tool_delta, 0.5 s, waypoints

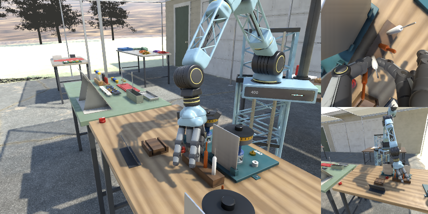R 127 428 708, 12 98 -18, -55 -9 -83, 6, tips 0 -17 174, 30 110 168, 0 12 176, -30 110 169. Base. Camera 1362, -1 33 94, 100 3 0

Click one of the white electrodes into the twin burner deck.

R503502483500500500494t500537477i500490505m500447458r500494504 B500500500
